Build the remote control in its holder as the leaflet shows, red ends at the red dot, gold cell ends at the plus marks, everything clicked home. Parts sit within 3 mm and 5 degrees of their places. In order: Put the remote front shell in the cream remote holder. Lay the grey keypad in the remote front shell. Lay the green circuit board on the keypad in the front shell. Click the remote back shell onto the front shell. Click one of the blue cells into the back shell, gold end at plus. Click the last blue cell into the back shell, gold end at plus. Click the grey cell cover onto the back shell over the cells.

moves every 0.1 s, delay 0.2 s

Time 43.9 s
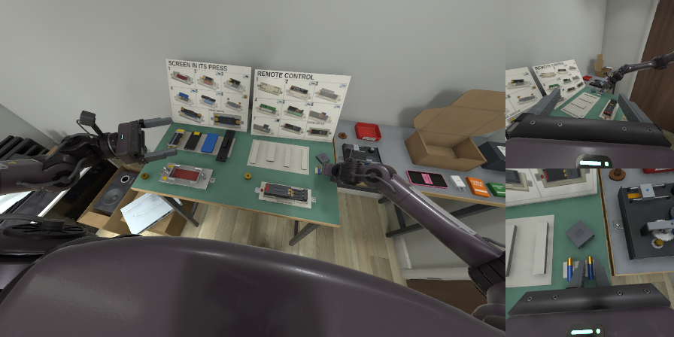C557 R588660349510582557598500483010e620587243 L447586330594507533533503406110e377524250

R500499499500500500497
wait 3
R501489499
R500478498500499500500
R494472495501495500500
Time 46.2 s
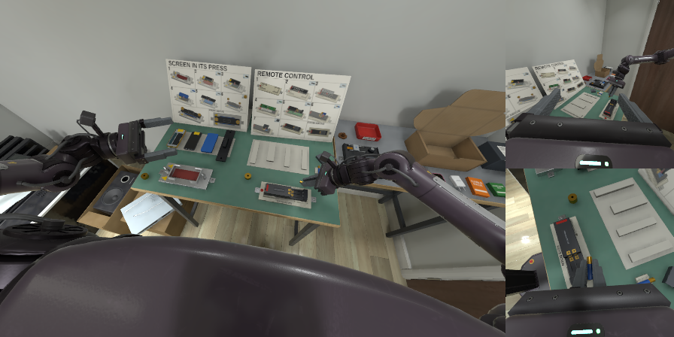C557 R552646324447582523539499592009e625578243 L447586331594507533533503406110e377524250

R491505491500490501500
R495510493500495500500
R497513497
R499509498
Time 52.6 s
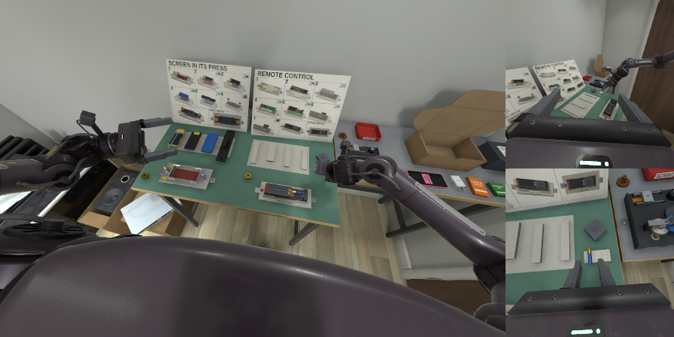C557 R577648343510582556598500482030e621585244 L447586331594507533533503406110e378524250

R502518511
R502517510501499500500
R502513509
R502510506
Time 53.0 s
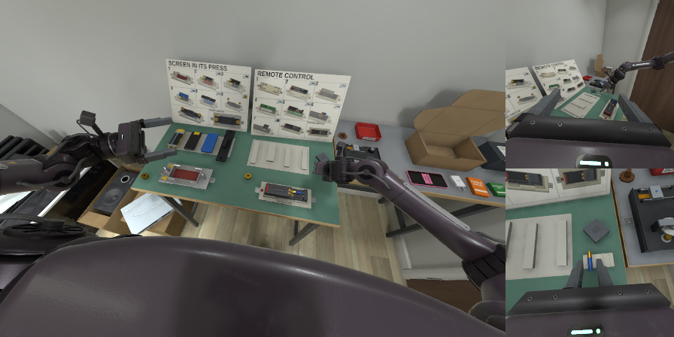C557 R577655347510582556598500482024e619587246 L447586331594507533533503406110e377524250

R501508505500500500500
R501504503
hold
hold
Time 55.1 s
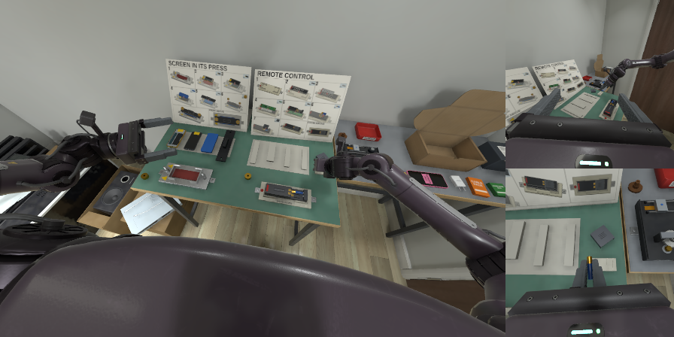C557 R574648347503582557600500495009e620586247 L447586330594507533533503406110e378524250

R481498481500473500500
R481499480500473501500
R481498479500473501500
R480498479500473500500
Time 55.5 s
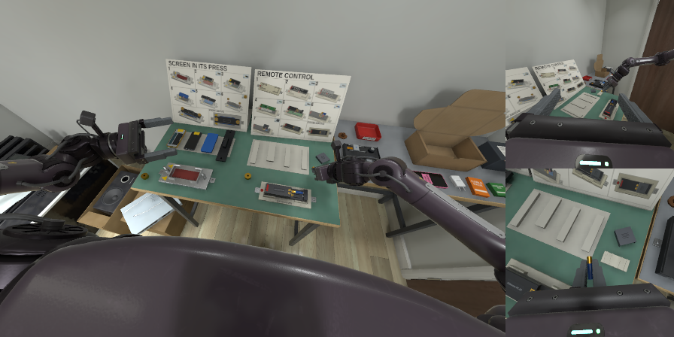C557 R566647340481582554594499534009e624581242 L447586331594507533533503406110e377524250

R480498479500474500500
R481498479500474500500
R482498478500474500500
R482499477499473500500
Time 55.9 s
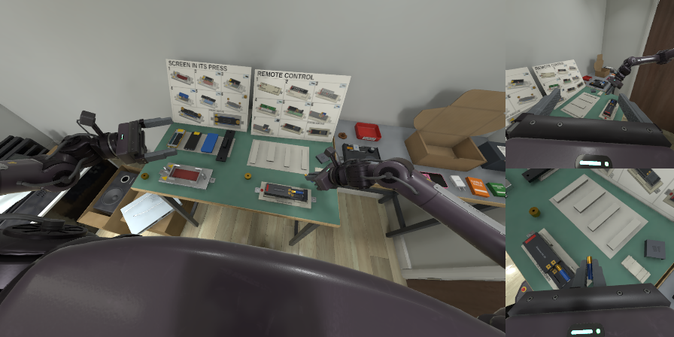C557 R557646331461582542572499569009e626578240 L447586331594507533533503406110e377524250

R483498478499473500500
R485498480500475501500
R488500483500477501500
R490502487500483500500
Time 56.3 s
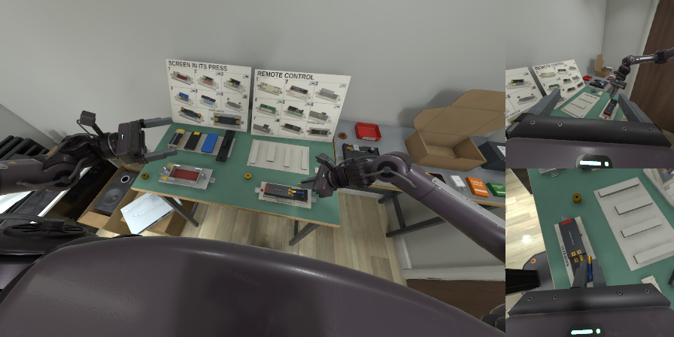C557 R550646322447582522539500592009e626577243 L447586331594507533533503406110e377524250

R492505489500490500500
R496511492500495500500
R498514495
R500509498
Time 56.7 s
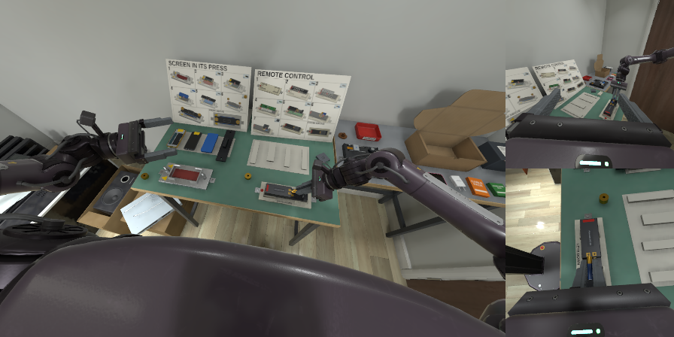C557 R546648316443582510517500599009e624577247 L447586330594507533533503406110e378524250

hold
hold
hold
R501502499500501500500
R502504499500502500500
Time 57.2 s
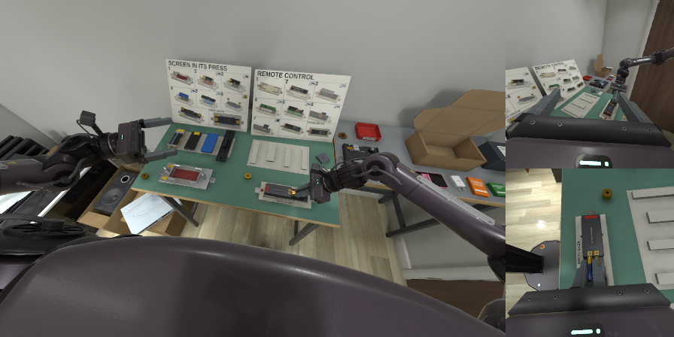C557 R545651316443582510517500599009e623579247 L447586330594507533533503406110e378524250

R502504499
R502504499500500500507
hold
R500500499
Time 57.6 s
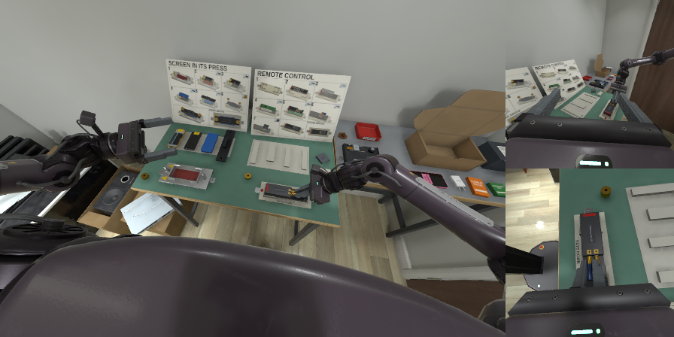C557 R546653316444582511518500598009e623579247 L447586331594507533533503406110e377524250

hold
hold
hold
hold
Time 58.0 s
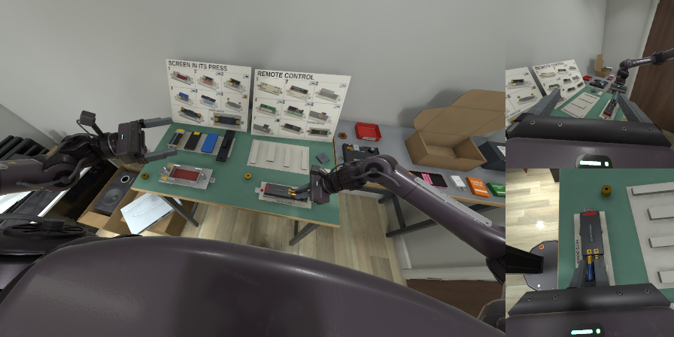C557 R546653316444582510518500598016e623580247 L447586331594507533533503406110e378524250

R500495499
R499492499500501500484
R499494499
hold
R501499499
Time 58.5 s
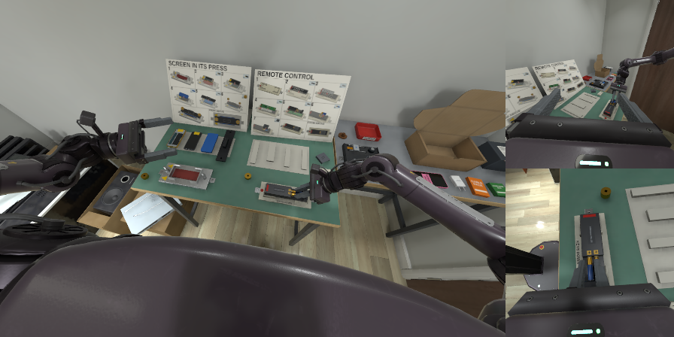C557 R545652316444582511519500598016e623579247 L447586330594507533533503406110e377524250

hold
hold
R501501499
R501504499
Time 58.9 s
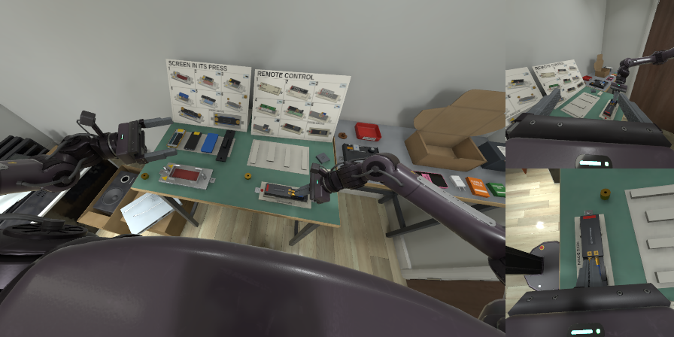C557 R545651316444582511519500598000e623579247 L447586331594507533533503406110e378524250

R500508498
R501510499
R501512498
R502511498
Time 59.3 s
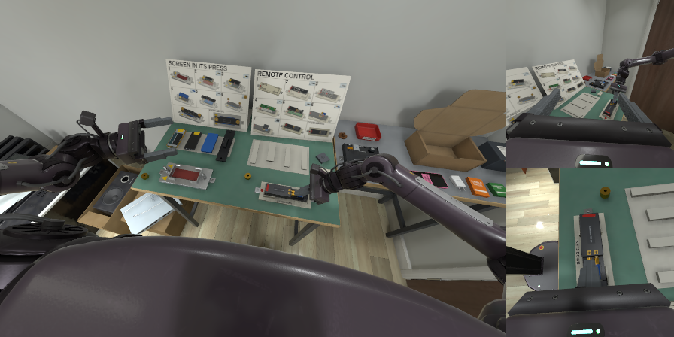C557 R545652316444582511519500598000e623579247 L447586331594507533533503406110e378524250

R502509498
hold
hold
R502499498
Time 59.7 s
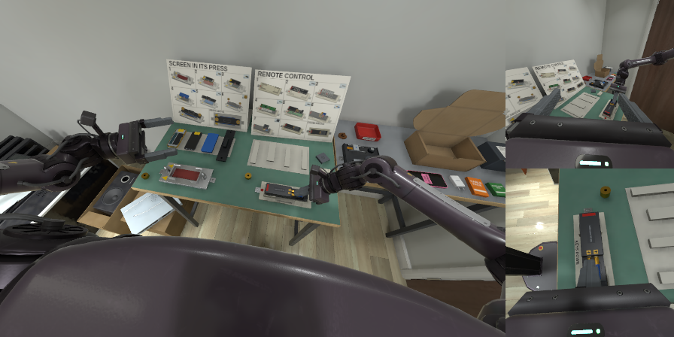C557 R546654317443581511519499598000e623580248 L447586331594507533533503406110e378525251

R503488499499500498540
R507475506499503499540
R514470513500508499540
R525480523499515498540
R535492533498522498540
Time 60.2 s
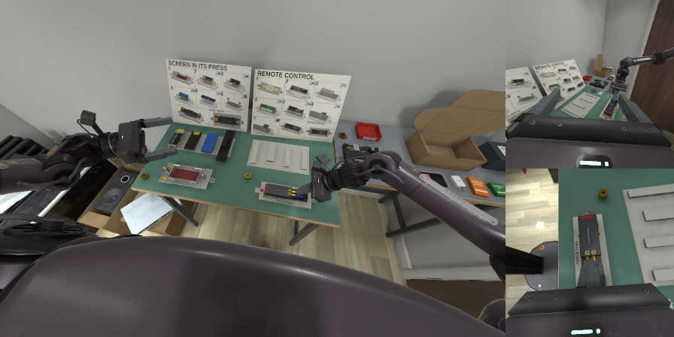C557 R546650317444582511519500598000e624578247 L447586331594507533533503406110e377524250

R541498539498525497535
R543500540498525497500
R544500540498525497500
R544499539498526497500
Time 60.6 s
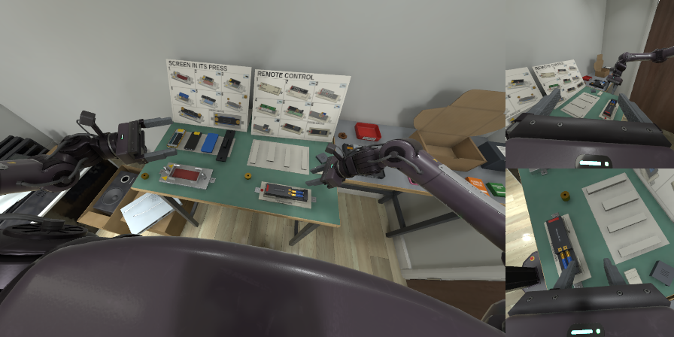C557 R561643332453585525549502587059e625575248 L447586331594507533533503406110e378524250

R543499539499526497500
R540500536499524497500
R531502529499518497500
R519506520499512498500
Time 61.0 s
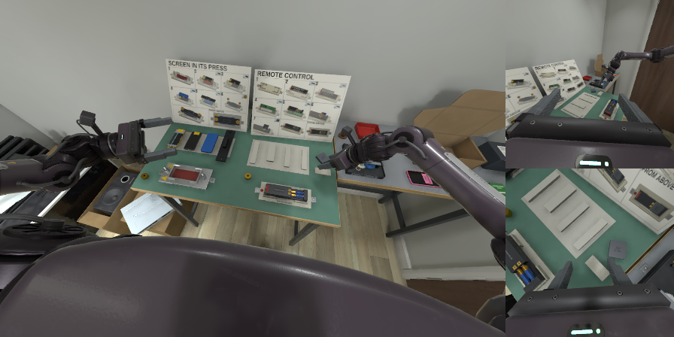C557 R580643350469587538579502562066e623575252 L447586330594507533533503406110e377524250

R507511513500506499500
R501513509
R499509504
R499503500500500500500
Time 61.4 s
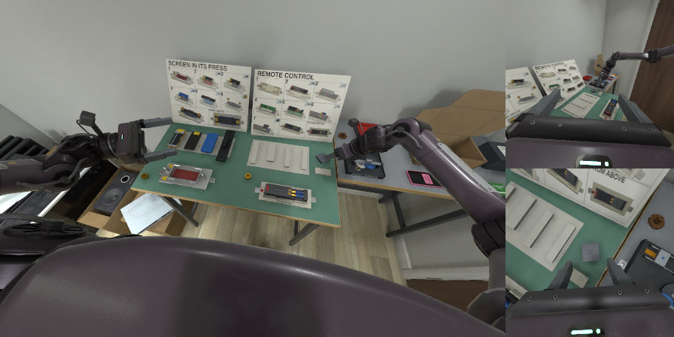C557 R589645359479589541589501545066e619576259 L447586330594507533533503406110e377524249

hold
hold
R499504502501500500494
R498511505
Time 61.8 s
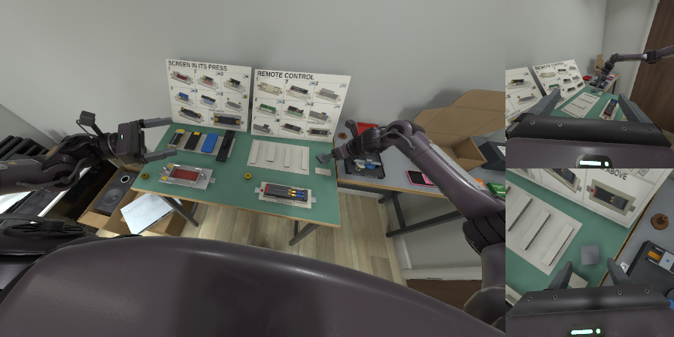C557 R589649361479589541590500544066e618577260 L447586330594507533533503406110e377524249

R496517507
R495520508
R496518507
R497514505
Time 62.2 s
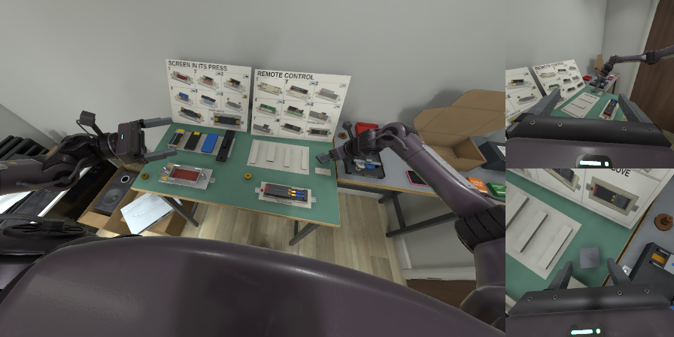C557 R588653364479588542590500544061e615579262 L447586330594507533533503406110e377524250

R497511504
R498509503
R499505502
R500501500
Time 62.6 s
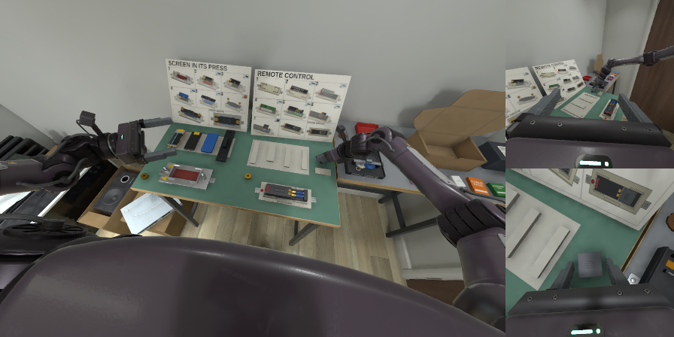C557 R586660367479588542590500544060e611581265 L447586330594507533533503406110e378524249

hold
R501499498500500500482
hold
hold
hold
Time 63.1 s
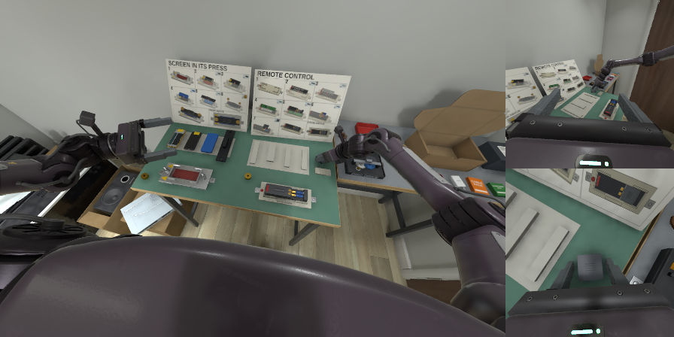C557 R586662368479588542590500544060e610582266 L447586330594507533533503406110e378524249

hold
R500499499500500500494
hold
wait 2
R500488499
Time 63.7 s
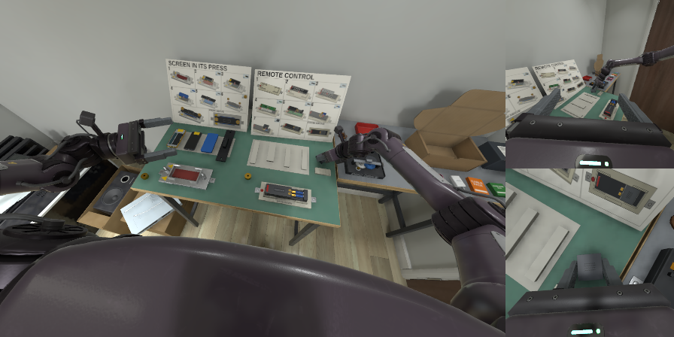C557 R586662368479588542590500544045e610581267 L447586330594507533533503406110e377524249

R499476497
R495468491500497500500
R488466482500492499500
R476476469499484498500
